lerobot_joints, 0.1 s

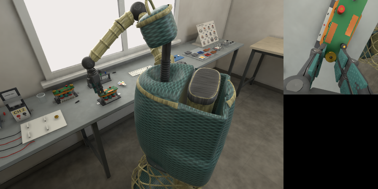R joints 141 26 36 120 129 59 166, 598 -127 962, -10 -7 -99, -94 32 7, 31. Torso joints 566. Base. Camera -150 647 1637, 37 -73 -58, -90 -43 -3
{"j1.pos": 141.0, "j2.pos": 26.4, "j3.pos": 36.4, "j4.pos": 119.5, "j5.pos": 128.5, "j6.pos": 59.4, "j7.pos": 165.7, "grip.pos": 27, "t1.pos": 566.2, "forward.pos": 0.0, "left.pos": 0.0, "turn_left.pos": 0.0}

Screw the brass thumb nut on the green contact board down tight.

{"j1.pos": 140.9, "j2.pos": 26.3, "j3.pos": 36.5, "j4.pos": 119.4, "j5.pos": 128.5, "j6.pos": 59.4, "j7.pos": 165.6, "grip.pos": 33, "t1.pos": 566.2, "forward.pos": 0.0, "left.pos": 0.0, "turn_left.pos": 0.0}
